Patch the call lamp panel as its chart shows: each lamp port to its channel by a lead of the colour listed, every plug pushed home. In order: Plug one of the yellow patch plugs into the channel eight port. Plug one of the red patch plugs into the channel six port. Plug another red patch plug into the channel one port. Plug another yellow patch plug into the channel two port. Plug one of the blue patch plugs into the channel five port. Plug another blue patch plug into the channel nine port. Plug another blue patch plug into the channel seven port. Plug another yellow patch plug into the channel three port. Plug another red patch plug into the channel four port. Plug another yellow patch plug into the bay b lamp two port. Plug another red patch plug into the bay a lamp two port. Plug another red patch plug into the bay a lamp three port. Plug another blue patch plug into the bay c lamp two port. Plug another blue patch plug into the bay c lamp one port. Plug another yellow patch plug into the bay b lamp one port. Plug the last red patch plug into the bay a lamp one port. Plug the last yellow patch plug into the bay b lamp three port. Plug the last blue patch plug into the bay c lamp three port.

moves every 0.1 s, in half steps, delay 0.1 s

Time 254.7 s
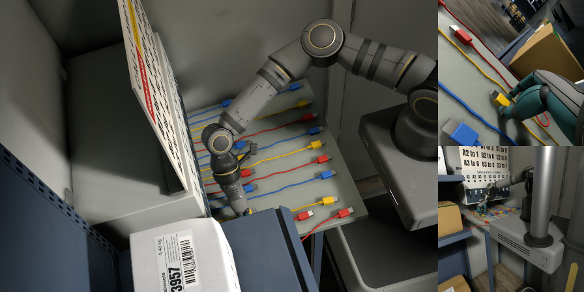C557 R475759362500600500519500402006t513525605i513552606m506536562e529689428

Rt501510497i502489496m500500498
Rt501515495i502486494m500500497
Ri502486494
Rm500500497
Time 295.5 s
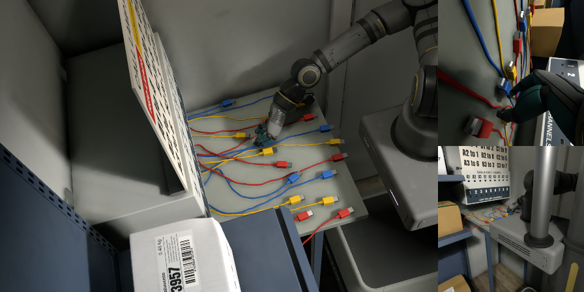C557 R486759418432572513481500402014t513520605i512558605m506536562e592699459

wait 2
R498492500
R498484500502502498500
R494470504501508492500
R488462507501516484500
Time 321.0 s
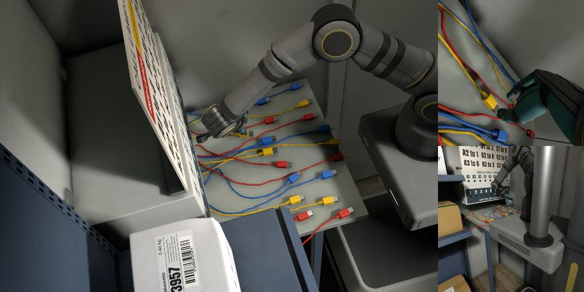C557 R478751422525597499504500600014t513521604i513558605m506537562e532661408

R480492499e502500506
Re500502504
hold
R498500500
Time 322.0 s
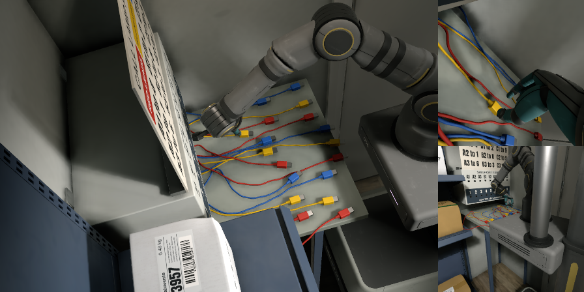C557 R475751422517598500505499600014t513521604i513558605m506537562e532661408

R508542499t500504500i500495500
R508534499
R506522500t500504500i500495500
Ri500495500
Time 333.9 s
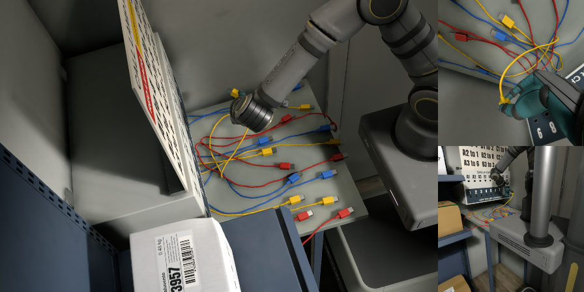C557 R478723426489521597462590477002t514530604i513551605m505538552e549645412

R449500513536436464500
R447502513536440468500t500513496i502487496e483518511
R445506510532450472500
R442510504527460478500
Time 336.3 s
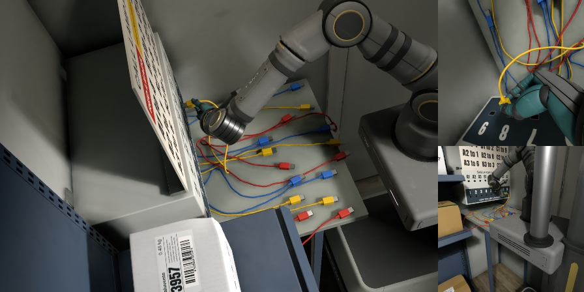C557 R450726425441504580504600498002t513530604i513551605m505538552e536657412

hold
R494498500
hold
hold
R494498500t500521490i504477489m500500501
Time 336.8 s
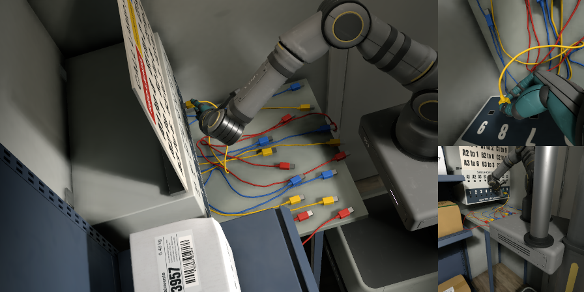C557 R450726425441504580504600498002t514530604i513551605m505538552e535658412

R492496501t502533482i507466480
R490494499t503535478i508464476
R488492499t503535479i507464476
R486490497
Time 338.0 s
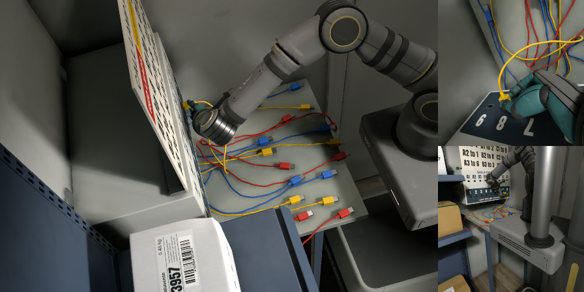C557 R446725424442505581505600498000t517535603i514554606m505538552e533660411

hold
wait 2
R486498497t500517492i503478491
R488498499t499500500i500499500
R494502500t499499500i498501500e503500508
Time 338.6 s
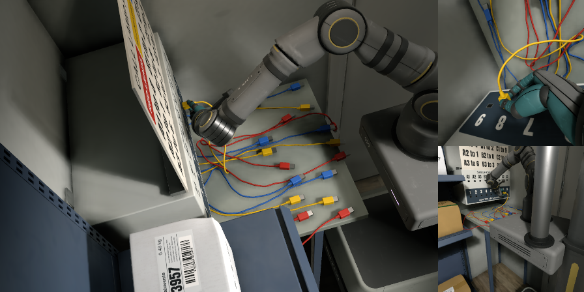C557 R446725424441505581505600498000t519535603i516554606m505538552e533660411

R502504504i496500500e505500510
R510508503t499499500i499500500
R512506503i499500499
R512506501t498492500i499505499m500499502
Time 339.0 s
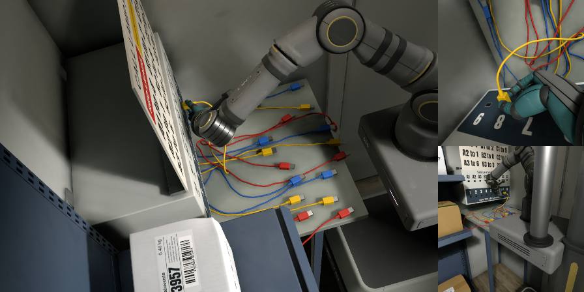C557 R445725424441504580504600498003t518531603i515556606m505538552e533660412

R512504499t497490500i499503499m500499506
R520500495t495489500i499501500m500499507
R531496488t496494501m500499506
R553492483t498498501m500500504
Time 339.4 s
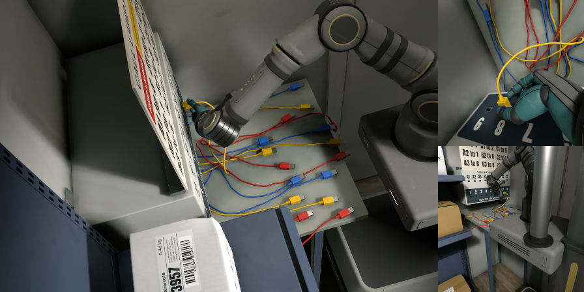C557 R447726424441504580504600498013t515522604i514559605m505537557e534659412

R573488477t500501501m500500502
R591480478498502502500t500501500m500500502
R601474481496504502500e564438494
R597472488493512509500
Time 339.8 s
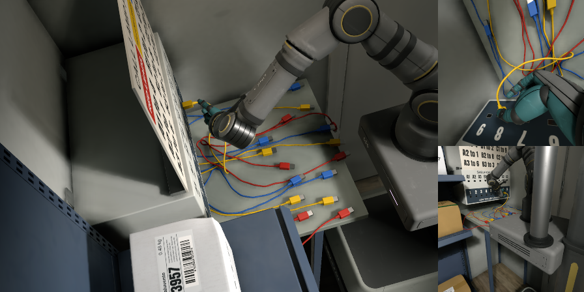C557 R457725421440504580504600498014t513520605i513558606m505536561e540653411

R588472492487524515500
R568478498477538524500
R552486503470550530500
R540492505466558536500
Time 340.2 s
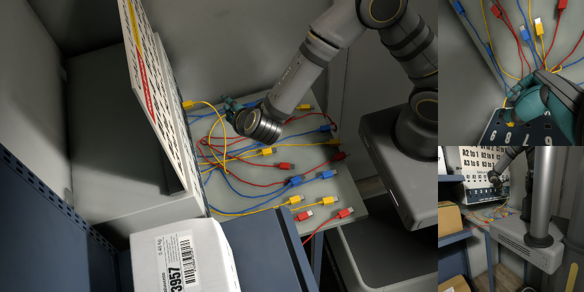C557 R472720419448505585496600492014t513520604i513558606m505536562e549644409

R535496508465562540500
R532500506465564542500
R531502508467564542500e510494503
R531506508467566542500
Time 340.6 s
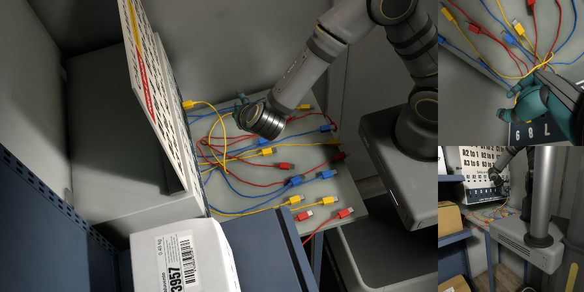C557 R479720420475514596471593478014t513520604i513558606m505536562e552642408

R529508510469566542500
R529512510471568542500
R529514512473568542500
R529514512475570542500
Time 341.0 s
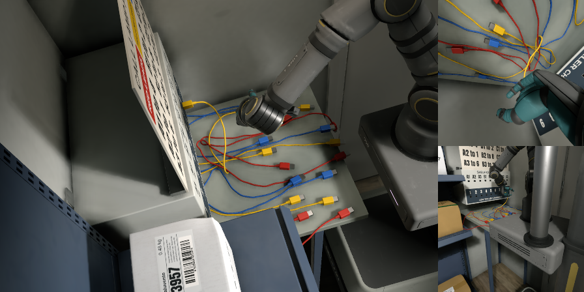C557 R485722421504529596443579479014t513520604i513558606m505536562e554641409

R529514514475570544500
R529514514477570544500
R529514514479570543500
R531514516481570543500e514494503
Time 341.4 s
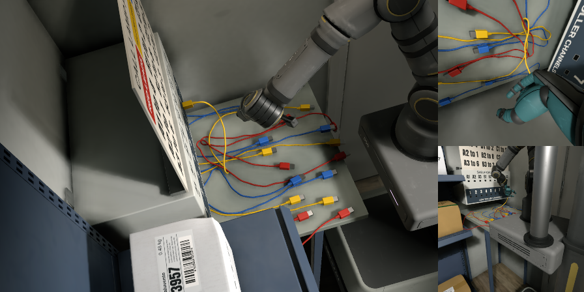C557 R490724423530545584421561495014t513520604i513558606m505536562e555640408

R531514516483570543500
R533516516483570543500
R533516516485572543500
R533514516487572543500
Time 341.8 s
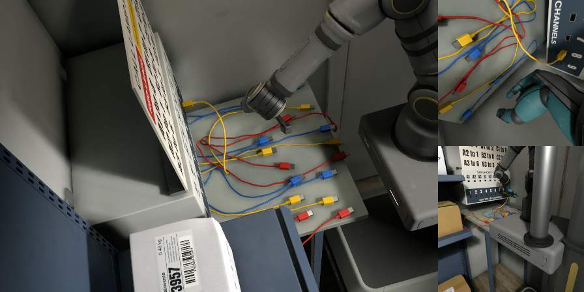C557 R496727425546562564412542522014t513520604i513558606m505536562e558639408

R535514516489574543500
R537514518491574543500
R537516516493572543500
R539516515495572542500
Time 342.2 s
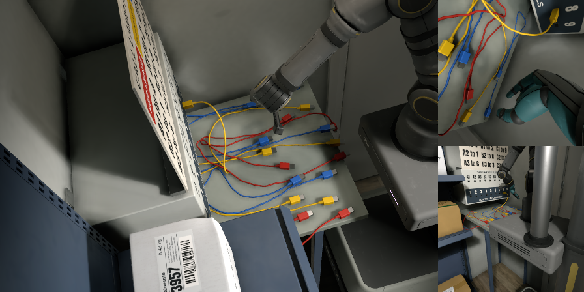C557 R501730426550577540419525554014t513520604i513558606m505536562e561638407

R539516515497572542500
R543518515497574542500
R547522515499572542500
R557534516500568538500
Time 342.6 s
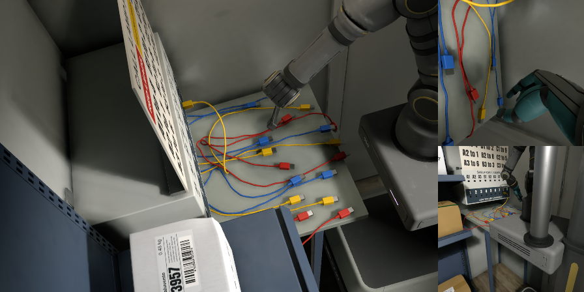C557 R507733428542589519442510581014t513520604i513558606m505536562e564636405

R565548518502558534500
R569566520502544524500e495504516
R565580518501528516500
R551578513501516508500
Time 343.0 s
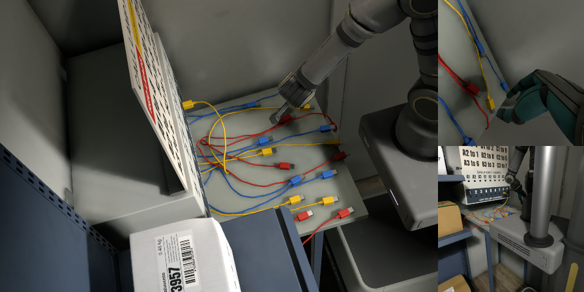C557 R517740430528596508471501596014t513520604i513558606m505536562e565635404

R535566508
R518542503
hold
hold
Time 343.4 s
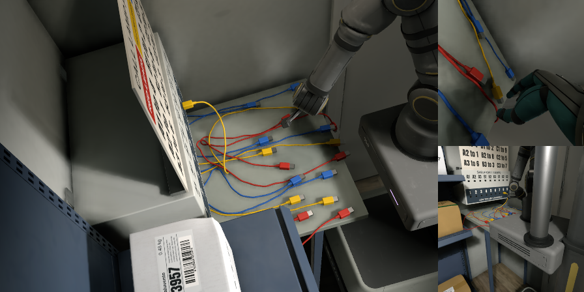C557 R523751432525597506477500597014t513520604i513558606m505536562e560638409

hold
hold
R500510504
R501520508
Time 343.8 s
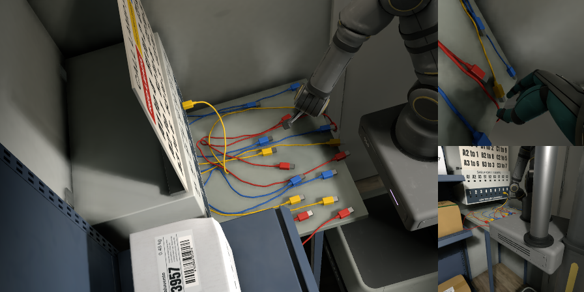C557 R524752432525597506477500597014t513520604i513558606m505536562e560639410

R503532512
R505538514
R507534512
R506530506t500502500i500498500
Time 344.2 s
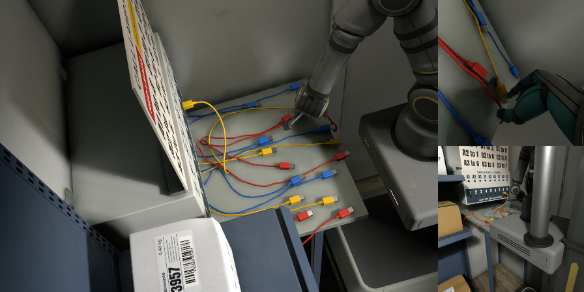C557 R524756434525597507477499597013t513520604i513556605m505536562e557641412

R508530503t500504500i500498501
Rt500504500i500500501
Rt500504500i500501502
R508528495t500504500i500501502
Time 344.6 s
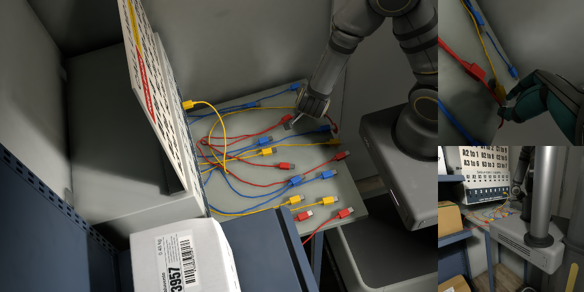C557 R524756435524597509477497597008t513524604i513552603m505536562e556641413

Rt500504500
Rt500504500
Rt500504500
Rt500504500
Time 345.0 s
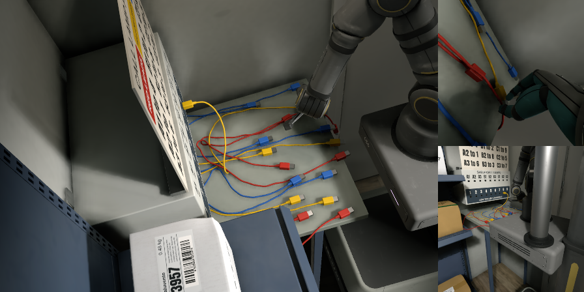C557 R524756435524597509477497597003t513528604i513552603m505536562e556641413

Rt500504500
Rt500505500i500506502
hold
Rt500505500
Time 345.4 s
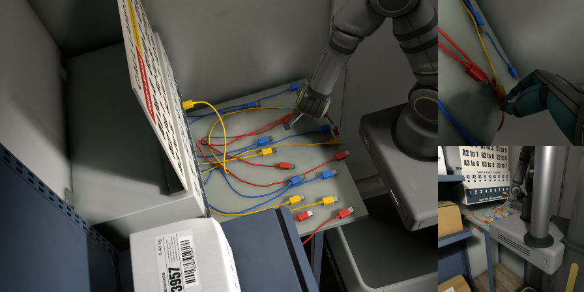C557 R524756435524597509477497597000t513533605i513552603m505536562e556641413

Rt500505500i500507503
Rt500505500
Rt500505500i500506503
Rt500505498i500502502
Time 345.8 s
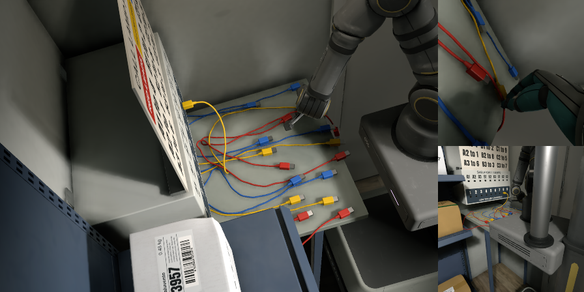C557 R524756435524597509477497597000t513538605i513553603m505536562e556641413

Rt501510496i501496500m500500498
Rt501513494i501492499m500500497
hold
Rt500509497m500500497
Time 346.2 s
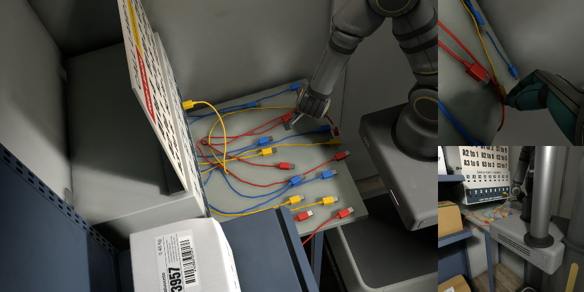C557 R524756435524597509477497597000t514544603i513552602m505536560e556641413

hold
Rm500500497
Rt501509496
Rm500500497
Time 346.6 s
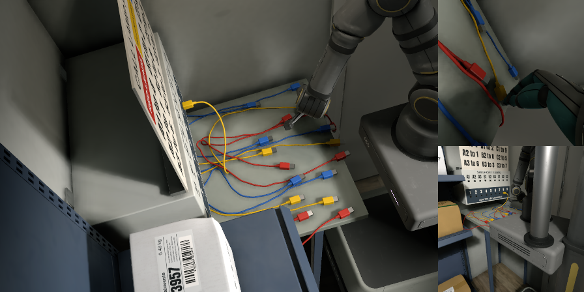C557 R524756435524597509477497597000t513544603i513552602m505537558e556641413

hold
Rt501507496
Rm500500498
Rm500500498
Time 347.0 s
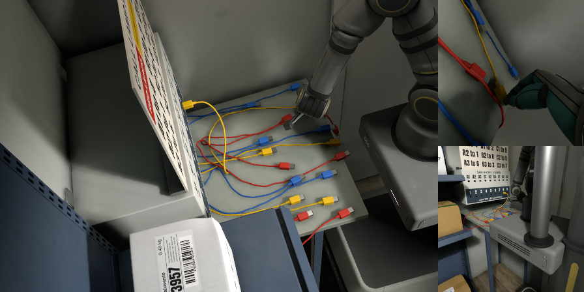C557 R524756435524597509477497597000t514544603i513552602m505537556e556641413

Rm500500498
Rm500500498
R501526492
R495526486
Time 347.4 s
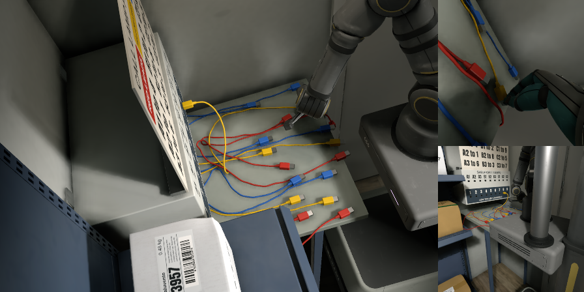C557 R524756435524597509477497597000t514544603i513552602m505538553e556641413

R484526477
R470526468
R455526461
R445526457t500506497e461530515
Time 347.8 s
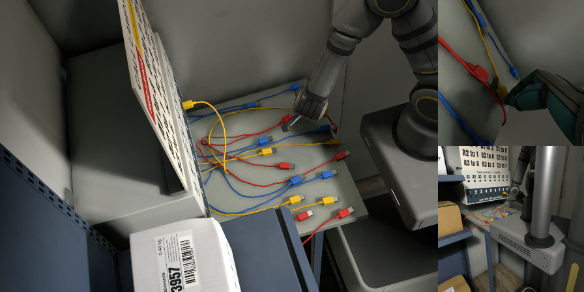C557 R522756433525597508478497597000t514544602i513552602m505538553e554642413

R456514473t500508497i501492499
hold
Rt499497502i499501502m500499510
Ri500499501
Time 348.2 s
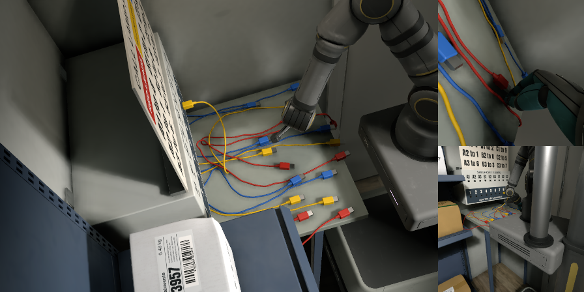C557 R516760428526596506477500597000t513543603i513552604m505537553e549646414

Ri500498501
R500500500t500501500i501496500
Ri501495500
Ri501494500
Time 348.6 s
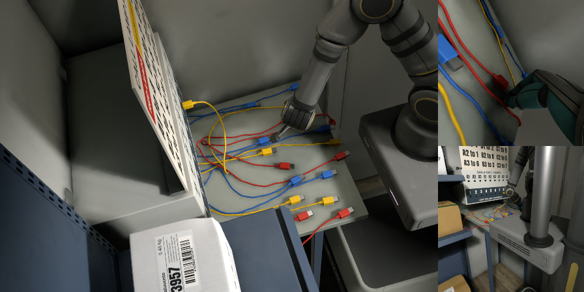C557 R516759428525597506477500597000t513539605i513550606m505537561e549646414

Ri501494500
Ri501492499
Ri501491498
Ri501491497
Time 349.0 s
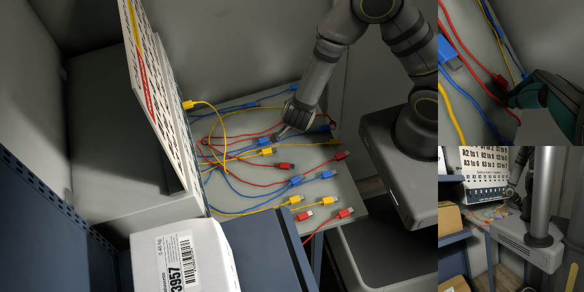C557 R516759428525597506477500597000t513538605i514547607m505537562e549646414

Rt500509497i501491497m500499500
Rt501514495i502487495m500500497
Rt501511497i502491497
Rt501511497i502490497m500500497
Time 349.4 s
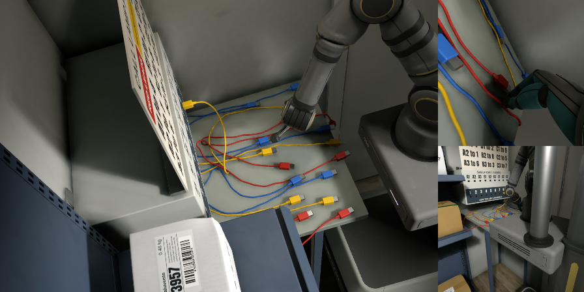C557 R516759428525597506477500597000t513538605i514545606m505537561e549646414

Rt501512496i502489496m500500497
Rt501514495i502487495
Rt501515495i502486495m500500497
Rt502516494i502484494
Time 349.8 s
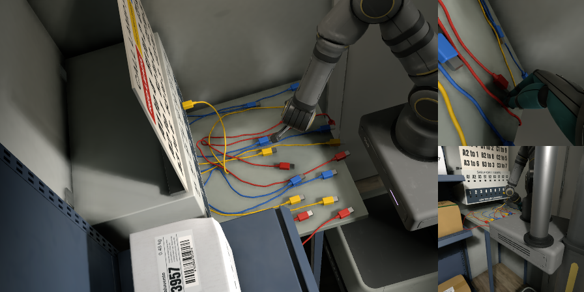C557 R516759428525597506477500597000t512538605i514545606m505537558e549646414

Rt502517493i502483493m500500497
R498502500
hold
Rt504516494m500500498
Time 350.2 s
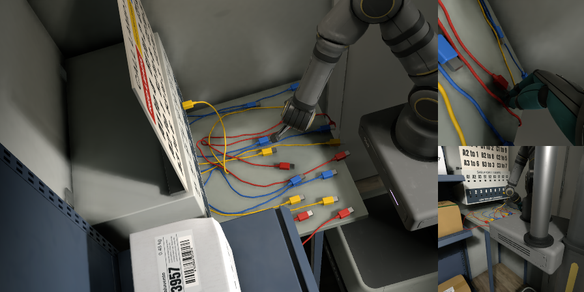C557 R516759428525597506477500597000t510540604i517543606m505538556e549646414

Rm500500498
Rm500500498
Rm500500498
hold
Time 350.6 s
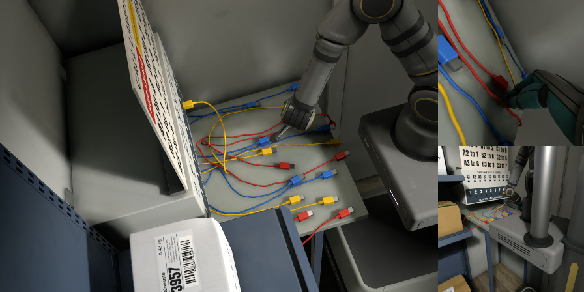C557 R515759428525597506477500597000t510539605i516543606m505538555e549646414

hold
hold
hold
hold
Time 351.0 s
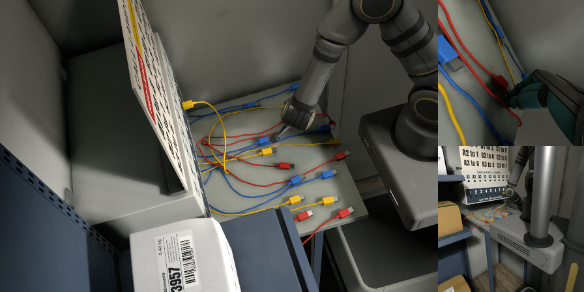C557 R515759428525597506477500597000t510539605i516543606m505538554e549646414

hold
hold
hold
hold
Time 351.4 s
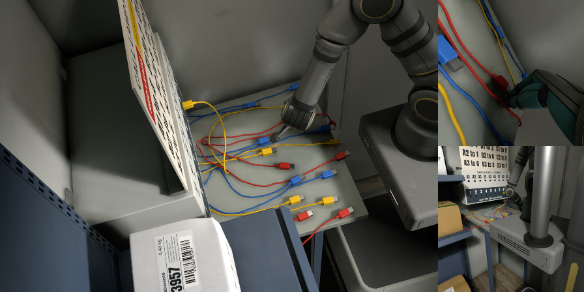C557 R515759428525597506477500597000t510539605i516543606m505538554e549646414

hold
hold
hold
hold
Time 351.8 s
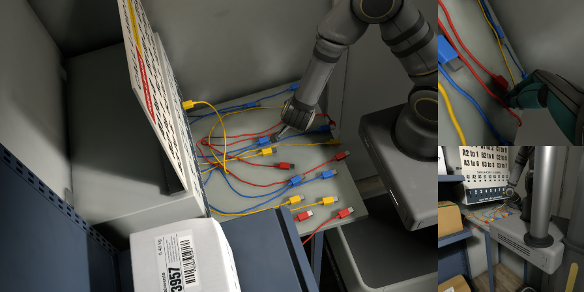C557 R515759428525597506477500597000t510539605i516543606m505538554e549646414

hold
hold
hold
hold
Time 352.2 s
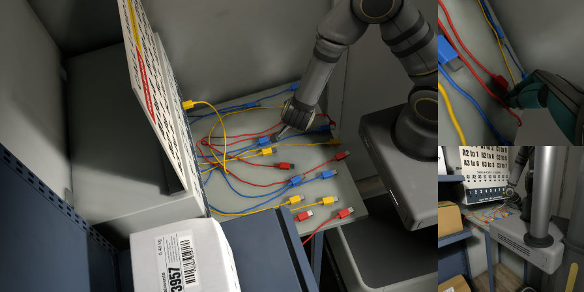C557 R515759428525597506477500597000t510539605i516543606m505538554e549646414

hold
hold
hold
hold
hold
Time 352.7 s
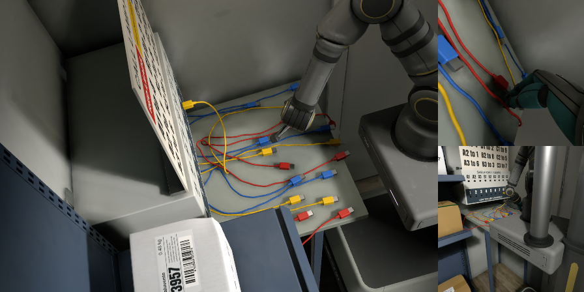C557 R515759428525597506477500597000t510539605i516543606m505538554e549646414

hold
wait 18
R502496500
R504490500t504516494
R508478497t503508497i499491496m500499501
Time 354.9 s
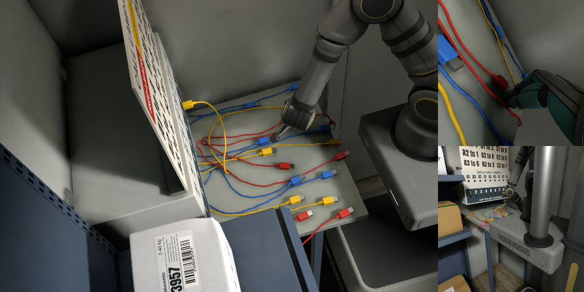C557 R516759428525597506477500597000t510539605i516543606m505538554e549646414

R510470497t503493500i498504499m500499503
R514468497t503484501i497513500m500499505
R514474497t502484500i498513500m500500505
R510482497
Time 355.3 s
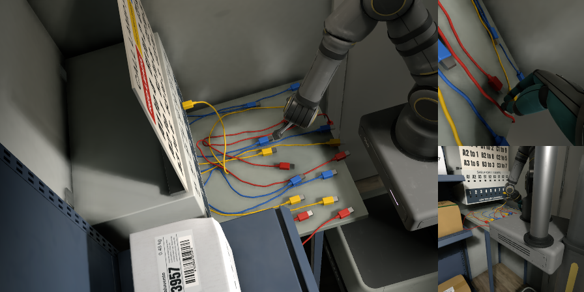C557 R517755427525597506477500597001t512530605i514551605m505537558e553643412

Rt500493499m500500502
Rm500500502
hold
hold
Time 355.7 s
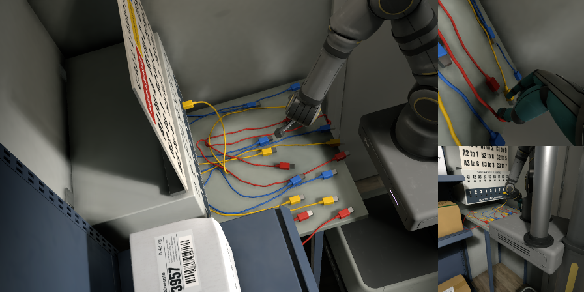C557 R518753427525597506477500597014t512521604i513558606m505537561e555641411

Rm500499501
hold
hold
hold
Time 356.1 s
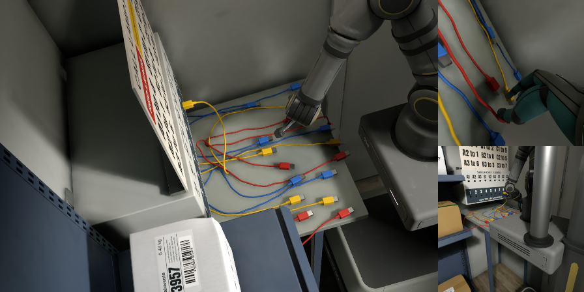C557 R518753427525597506477500597014t513521604i513558606m505537562e555641411

hold
hold
hold
hold
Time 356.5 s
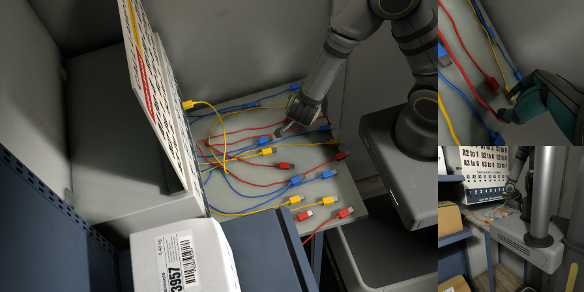C557 R518753427525597506477500597014t513521604i513558606m505537562e555641411

hold
hold
hold
hold
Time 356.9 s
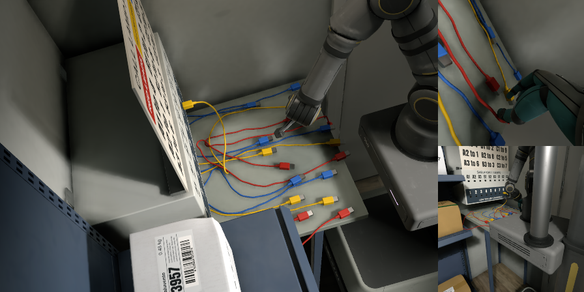C557 R518753427525597506477500597014t513521604i513558606m505537562e555641411

hold
hold
hold
hold
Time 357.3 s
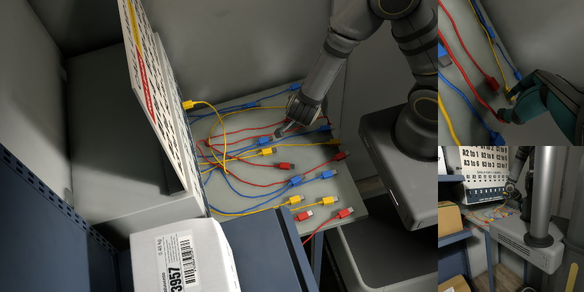C557 R518753427525597506477500597014t513521604i513558606m505537562e555641411

hold
hold
hold
hold
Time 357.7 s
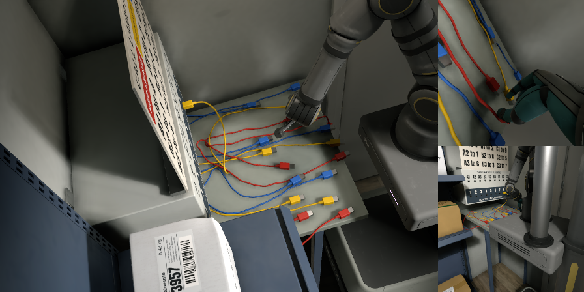C557 R518753427525597506477500597014t513521604i513558606m505537562e555641411

hold
R497498508
R493496516
R488488527
